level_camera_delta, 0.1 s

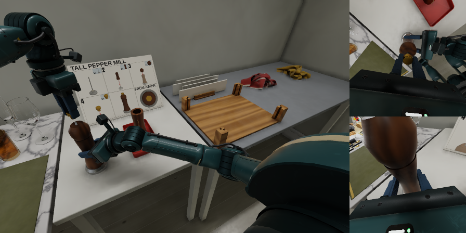R -303 415 362, -88 44 20, 22 0 98, 45. L -301 258 363, -1 100 -1, 88 0 -47, 24. Base. Camera 511, 0 60 80, 100 0 0

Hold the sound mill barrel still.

R500500500500500500490 L499509499500500500476 B500500500
